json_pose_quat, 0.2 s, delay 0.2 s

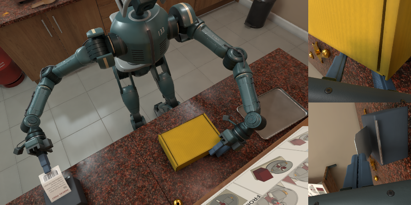R 437 -573 129, 97 11 -22, -22 -3 -97, 0. L 637 69 52, 6 -72 -70, 23 69 -69, 40. Base. Camera 778 -241 849, -52 19 -84, 41 91 -5
{"right": {"position": [0.437, -0.573, 0.129], "rotation": [0.465, -0.585, 0.519, -0.415], "gripper": 0.000}, "left": {"position": [0.637, 0.069, 0.052], "rotation": [0.074, 0.095, 0.916, -0.383], "gripper": 0.040}, "base": [0.000, 0.000, 0.000]}

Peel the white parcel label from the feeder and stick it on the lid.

{"right": {"position": [0.446, -0.495, 0.165], "rotation": [0.435, -0.604, 0.540, -0.393]}}
